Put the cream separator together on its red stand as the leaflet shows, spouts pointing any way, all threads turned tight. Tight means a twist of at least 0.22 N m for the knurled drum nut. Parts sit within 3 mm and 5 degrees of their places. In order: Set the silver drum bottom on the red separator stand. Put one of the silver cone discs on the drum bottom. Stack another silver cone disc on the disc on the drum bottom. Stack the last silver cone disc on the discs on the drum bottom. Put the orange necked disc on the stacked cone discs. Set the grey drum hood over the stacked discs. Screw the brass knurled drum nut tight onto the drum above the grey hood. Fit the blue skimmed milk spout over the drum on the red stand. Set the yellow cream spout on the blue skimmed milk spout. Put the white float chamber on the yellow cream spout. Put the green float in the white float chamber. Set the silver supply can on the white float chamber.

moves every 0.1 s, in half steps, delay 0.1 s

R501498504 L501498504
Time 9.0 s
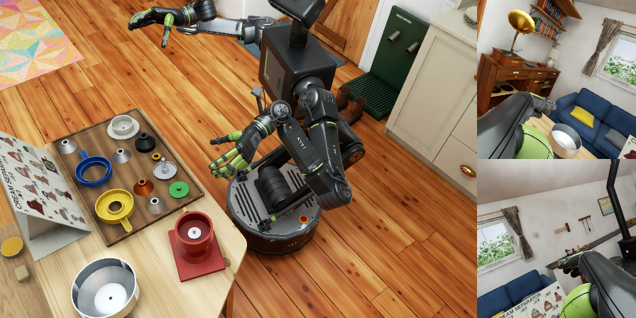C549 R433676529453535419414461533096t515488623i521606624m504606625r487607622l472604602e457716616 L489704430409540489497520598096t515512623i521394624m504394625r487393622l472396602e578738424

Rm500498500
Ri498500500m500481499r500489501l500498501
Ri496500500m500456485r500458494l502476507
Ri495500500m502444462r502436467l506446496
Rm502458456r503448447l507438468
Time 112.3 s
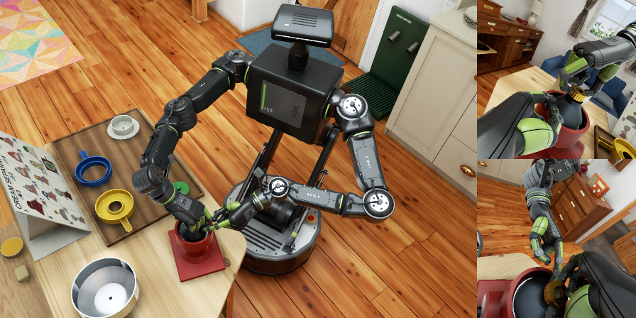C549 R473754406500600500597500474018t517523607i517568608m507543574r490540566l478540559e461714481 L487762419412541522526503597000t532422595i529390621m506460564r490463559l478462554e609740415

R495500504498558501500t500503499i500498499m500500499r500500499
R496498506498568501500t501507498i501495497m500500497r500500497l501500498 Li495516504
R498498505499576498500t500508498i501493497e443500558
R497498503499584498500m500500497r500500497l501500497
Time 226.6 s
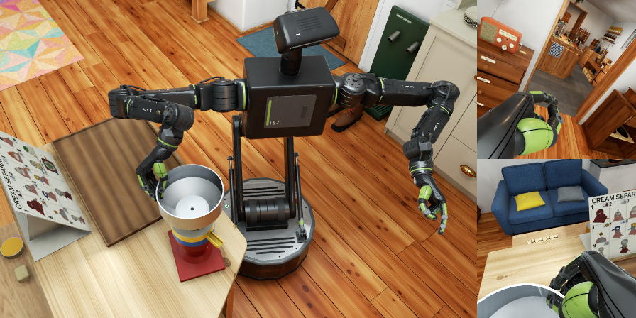C549 R451722407523580444403521490000t516541623i522552625m501553625r487550621l472550609e417709486 L633734399443542430423501563000t532422594i529390621m506460564r490463559l478462554e682717513

R499500503500500500500
R499502503503500501500
R499506503
R498508501
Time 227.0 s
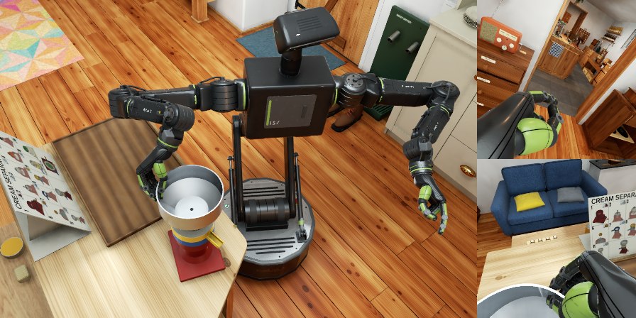C549 R451722407522580445402520490000t516541623i522552625m502553625r487550621l472550609e417709486 L633734399443542430423501563000t532422594i529390621m506460564r490463559l478462554e682717513

R499508503
R501506502
R501504502
hold
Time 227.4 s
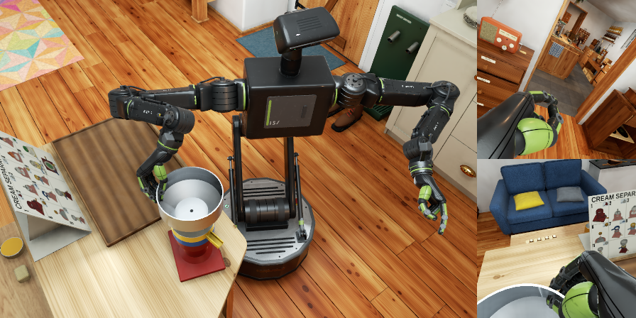C549 R451725407522581445402519490000t516541623i522551625m502553625r487550621l472550609e417710487 L633734399443542430423501563000t532422594i529390621m506460564r490463559l478462554e682717513

hold
hold
R500498500500500500500t502518492i499491496m502493496r500498499
Rt501500500i500499500m500499500r500499500
R501498502t500498500i500502500m500502500r500502500l500502500
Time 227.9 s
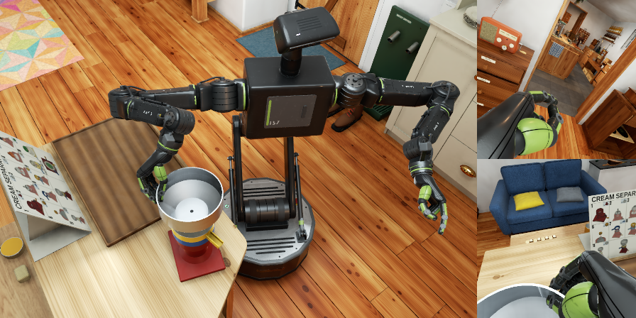C549 R451725407521581445402519490000t516540624i522552625m502552625r487550621l472550609e417710487 L633734399443542430423501563000t532422594i529390621m506460564r490463559l478462554e682717513

Rt500497500i500505500m499505500r500505500l500505500
Rt500491500i501513501m499509500r500512500l500515500
Rt499484500i500516500m501514500r500515500l500518500
Rt499489500i499511500r501511500
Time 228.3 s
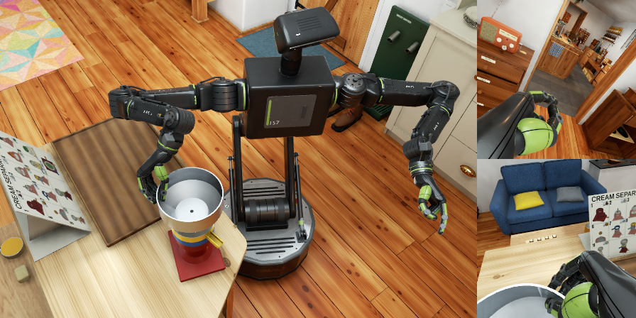C549 R451725407522581445402519490011t516534624i522560625m501559625r487557621l472560609e417710487 L633734399443542430423501563000t532422594i529390621m506460564r490463559l478462554e682717513

Ri499505500r500505500l500508500
Rm501502500r500505500
hold
R500490500m501500500
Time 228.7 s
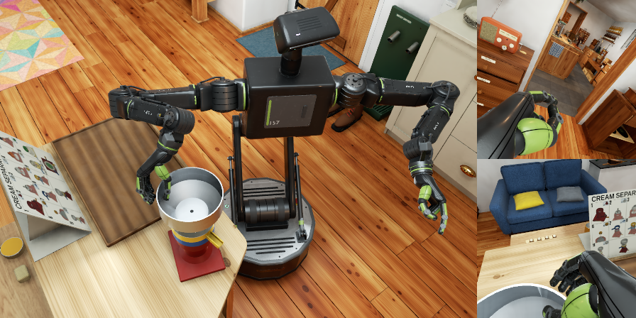C549 R451725407522581445402520490028t515525624i521568625m503568625r487567621l472571609e417710487 L633734399443542430423501563000t532422594i529390621m506460564r490463559l478462554e682717513

R500474500t500500501
R500452500
R501432502
R497420503e509466484
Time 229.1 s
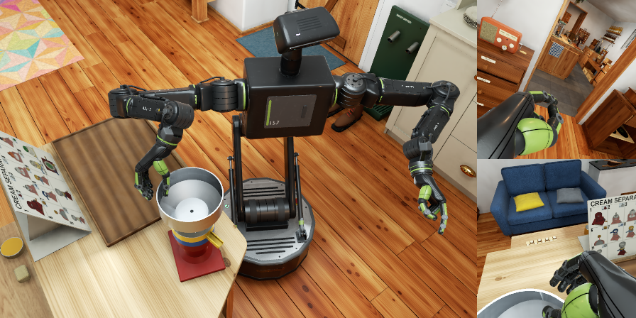C549 R451718407522581445402520490028t515525625i521568625m504568625r487569621l472571609e417708485 L633734399443542430423501563000t532422594i529390621m506460564r490463559l478462554e682717513

R486414508
R463428516
R434460530
R412484538
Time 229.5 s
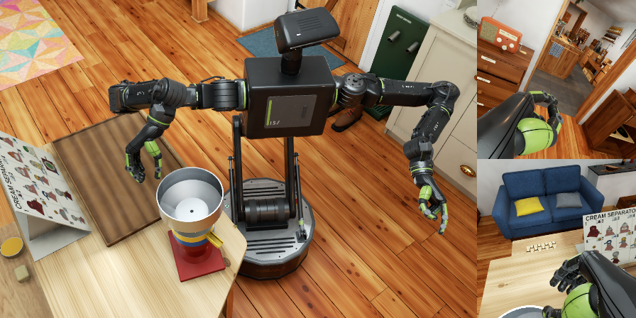C549 R445702410522581445402520490028t515525625i521568625m504568625r487569621l472571609e419703483 L633734399443542430423501563000t532422594i529390621m506460564r490463559l478462554e682717513

R407492542
R421494535
R448494522
R468496512
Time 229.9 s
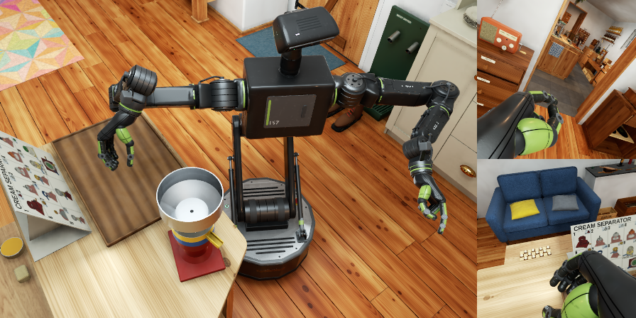C549 R427701418522581445403520490028t515525625i521568625m504568625r487569621l472571609e416710493 L633733399443542430423501564000t532422594i529390621m506460564r490463559l478462554e682717513

R475496512
R471498513
R469496514
R467496515
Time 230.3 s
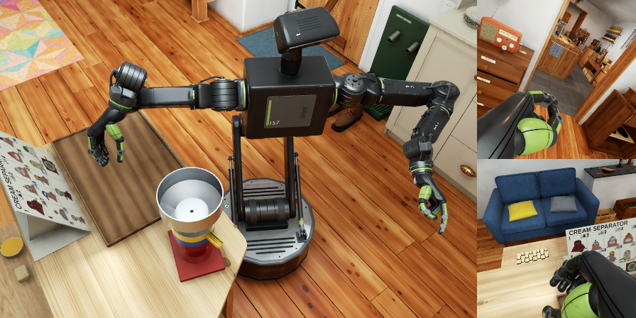C549 R420700421522581445402520490028t515525625i521568625m504568625r487569621l472571609e415713496 L633734399443542430423501563000t532422594i529390621m506460564r490463559l478462554e682717513

R476496511
R491498505
R500498500
hold
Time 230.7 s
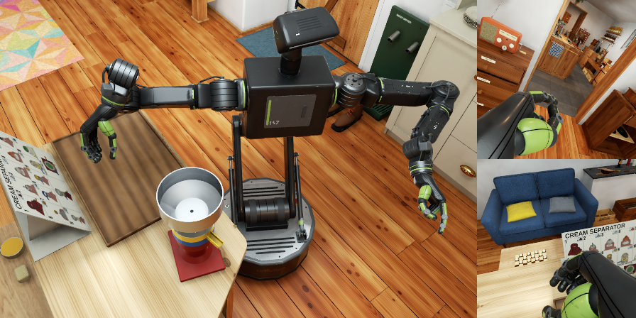C549 R416700423522581445402520490028t515525625i521568625m504568625r487569621l472571609e415714497 L633733399443542430423501563000t532422594i529390621m506460564r490463559l478462554e682717513

hold
hold
hold
hold
